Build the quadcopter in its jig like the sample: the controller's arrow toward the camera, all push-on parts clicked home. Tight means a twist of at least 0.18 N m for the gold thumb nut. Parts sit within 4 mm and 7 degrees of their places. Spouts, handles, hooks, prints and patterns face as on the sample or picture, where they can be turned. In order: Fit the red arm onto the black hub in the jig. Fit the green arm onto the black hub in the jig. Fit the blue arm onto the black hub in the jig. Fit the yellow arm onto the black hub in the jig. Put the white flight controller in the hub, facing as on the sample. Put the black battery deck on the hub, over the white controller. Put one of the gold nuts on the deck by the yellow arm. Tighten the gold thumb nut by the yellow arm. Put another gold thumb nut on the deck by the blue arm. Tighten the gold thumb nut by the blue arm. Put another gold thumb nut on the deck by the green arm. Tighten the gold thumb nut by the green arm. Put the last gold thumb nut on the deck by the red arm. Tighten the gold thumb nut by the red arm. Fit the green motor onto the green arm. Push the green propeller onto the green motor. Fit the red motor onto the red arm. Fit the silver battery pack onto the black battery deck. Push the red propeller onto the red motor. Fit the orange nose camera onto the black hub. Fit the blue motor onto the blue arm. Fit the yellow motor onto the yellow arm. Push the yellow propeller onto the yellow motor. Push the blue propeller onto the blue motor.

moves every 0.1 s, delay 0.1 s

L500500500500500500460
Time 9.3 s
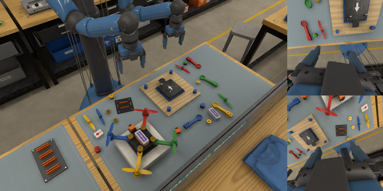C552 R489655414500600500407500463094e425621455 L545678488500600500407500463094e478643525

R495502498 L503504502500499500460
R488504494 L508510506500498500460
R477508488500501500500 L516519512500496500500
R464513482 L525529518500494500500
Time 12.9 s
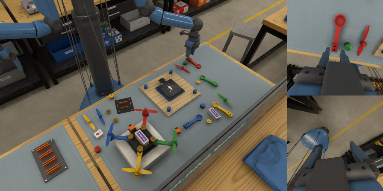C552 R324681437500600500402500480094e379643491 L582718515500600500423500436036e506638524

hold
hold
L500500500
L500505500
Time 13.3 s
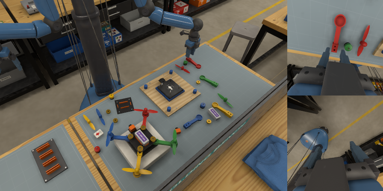C552 R323681437500600500402500480094e379643491 L582718515500600500423500436036e506638524

L501511501
L500516501
L501519500
L501517500
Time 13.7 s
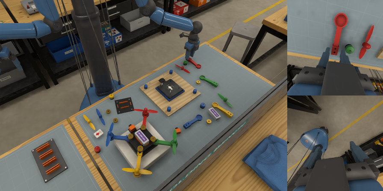C552 R323681437500600500402500480094e379643491 L582725515500600500423500436036e509637523

L500512500
L499506500
L500501500
hold
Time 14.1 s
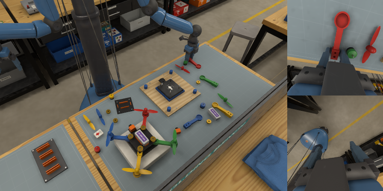C552 R323681437500600500402500480094e379643491 L582729515500600500423500436036e511636523

hold
L500500500500500500464
hold
hold
hold
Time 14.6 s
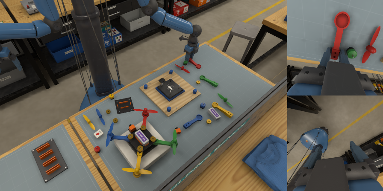C552 R323681437500600500402500480094e379643491 L583729515500600500423500436022e511636523

hold
hold
L500498500
L500490500
L499481499500498500500
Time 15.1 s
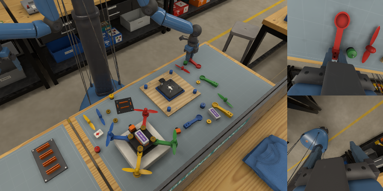C552 R323681437500600500402500480094e379643491 L583727515500600500423500436021e509636523

L495468494500492500500
L491459487500485500500
L486462479500476500500
L481471473500469501500
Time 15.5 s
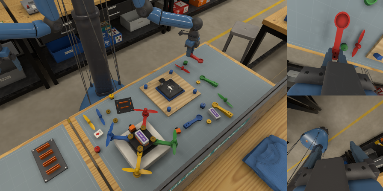C552 R323681437500600500402500480094e379643491 L579711510501600500440501420021e501639523

L480481470500467501500
L480488470500466501500
L480493471500466500500
L481495471499466500500
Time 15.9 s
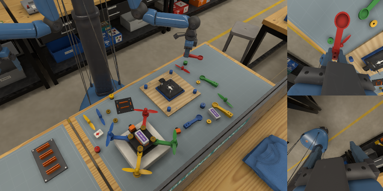C552 R323681437500600500402500480094e379643491 L570705496500600501488501401021e494641521

L480497471499466500500
L480498471500466500500
L480500471500466500500
L480501471499465500500
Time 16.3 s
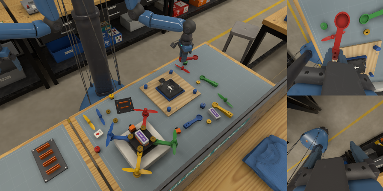C552 R323681437500600500402500480094e379643491 L562704483500600501539501408021e491642519

L481500471499466500500
L481500471499466500500
L481501471499466500500
L480503471499466501500
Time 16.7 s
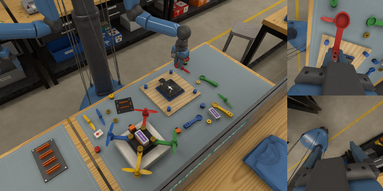C552 R323681437500600500402500480094e379643491 L553705470500600500580500440021e489642517

L480504471500466501500
L482505473500468500500
L486507480499475500500
L491508487499484500500
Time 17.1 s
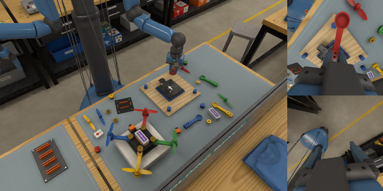C552 R323681437500600500402500480094e379643491 L546707458500600500598500482021e489641514

L496505494500493500500
L499501499500498500500
hold
hold
